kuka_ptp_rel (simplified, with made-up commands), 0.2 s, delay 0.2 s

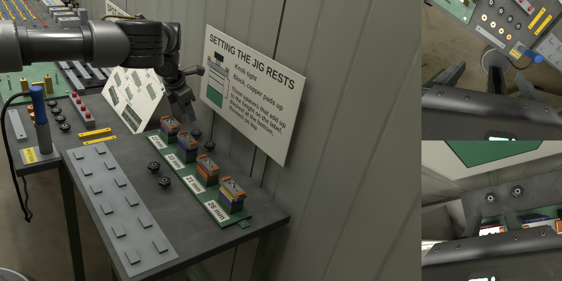R joints 90 33 -103 71 -64 -16 147, 701 -346 107, 38 -14 -91, -34 -94 0, 45. L joints 127 28 -88 136 -78 36 -157, 352 161 349, 0 0 -100, 0 -100 0, 110. Torso joints 787. Base. Camera -126 -1008 683, 70 48 -53, 61 -79 10

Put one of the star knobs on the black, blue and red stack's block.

R: PTP_REL {A1 -1.13, A2 -1.06, A3 -0.18, A4 -2.72, A5 1.32, A6 0.50, A7 -1.44}
L: PTP_REL {A1 -0.04, A2 0.16, A3 -0.05, A4 0.01, A5 -0.04, A6 -0.04, A7 -0.17}
